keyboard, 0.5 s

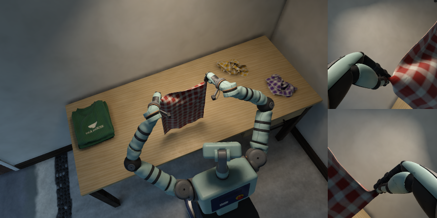R 144 1092 823, -27 85 46, -43 -53 73, 0, tips 10 39 105, 18 40 105, 3 42 107. L -126 1092 709, 2 88 47, -4 47 -88, 0, tips 11 -38 104, 19 -42 105, 4 -37 105. Base. Camera 2394, -8 86 50, 100 9 0

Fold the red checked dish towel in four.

R> s1 L> s1 B 2 0 0.0
